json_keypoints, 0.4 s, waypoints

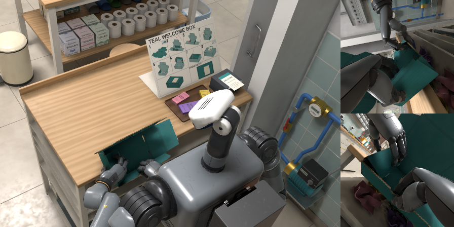R 385 -16 -2, 66 6 -75, 72 23 65, 0, tips 17 40 123, 24 55 124, 6 52 124, -13 48 120. L 439 103 60, 87 -20 -45, 14 98 -17, 49, tips 17 -23 123, 28 -90 125, 6 -86 123, -15 -76 121. Base. Camera -357 536 1357, 51 -45 -73, -57 -81 10
{"right": {"points": [305.9, -22.7, 87.4, 378.1, -18.2, -8.9, 392.5, -13.5, 4.2], "thumb": [16.7, 40.0, 122.9], "index": [24.2, 54.8, 123.8], "middle": [5.6, 52.4, 123.7], "ring": [-12.7, 48.0, 120.0]}, "left": {"points": [335.0, 127.0, 113.8, 444.1, 136.1, 53.9, 434.6, 69.2, 65.7], "thumb": [17.1, -22.7, 122.7], "index": [27.5, -89.9, 124.5], "middle": [5.6, -85.9, 123.5], "ring": [-15.1, -75.6, 121.2]}, "base": [0.0, 0.0, 0.000]}

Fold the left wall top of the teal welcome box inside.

{"right": {"points": [316.7, -21.9, 81.5, 387.4, -17.7, -15.8, 402.0, -13.0, -3.0], "thumb": [22.6, 76.8, 102.0], "index": [22.2, 34.5, 113.7], "middle": [5.6, 42.4, 118.6], "ring": [-12.7, 45.1, 118.9]}, "left": {"points": [347.9, 146.2, 98.2, 454.6, 135.5, 38.3, 442.9, 85.9, 49.0], "thumb": [17.1, -22.9, 122.7], "index": [26.9, -77.7, 124.6], "middle": [5.6, -78.0, 124.7], "ring": [-15.2, -74.7, 121.2]}}
